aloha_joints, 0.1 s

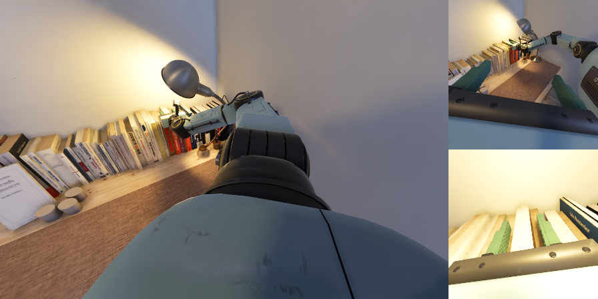R joints 1 83 -24 88 -26 -49 -60, 469 -726 240, 71 -70 -3, -70 -71 -1, 48. L joints 72 27 -22 90 -61 86 -39, 437 89 547, -13 -96 -23, -97 17 -16, 110. Torso joints 269. Camera 39 -85 563, 16 -77 -62, -98 -20 0
[1.262, 0.471, -0.382, 1.569, -1.059, 1.499, -0.678, 1.00, 0.015, 1.445, -0.413, 1.543, -0.446, -0.862, -1.053, 0.43, 0.269]

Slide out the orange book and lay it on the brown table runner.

[1.261, 0.470, -0.382, 1.569, -1.059, 1.499, -0.679, 1.00, 0.044, 1.417, -0.409, 1.510, -0.457, -0.830, -1.079, 0.43, 0.269]
